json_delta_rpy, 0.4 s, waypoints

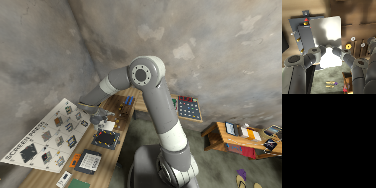R 353 427 137, 5 -1 -100, 92 -40 5, 14, tips 0 -20 175, 30 98 175, 0 18 177, -30 96 176. Base. Camera 19 152 831, 67 -3 -74, -5 -100 0

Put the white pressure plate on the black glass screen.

{"arm": {"position": {"x": -69.5, "y": 0.3, "z": -39.5}, "rotation": {"roll": -0.4, "pitch": 0.2, "yaw": -3.0}, "grip": 0.00, "thumb": {"thumb_x": 0.0, "thumb_y": 17.3, "thumb_z": -6.9}, "index": {"index_x": 0.0, "index_y": 0.2, "index_z": -0.2}, "middle": {"middle_x": 0.0, "middle_y": -26.7, "middle_z": -11.9}, "ring": {"ring_x": 0.0, "ring_y": 0.1, "ring_z": 0.0}}}
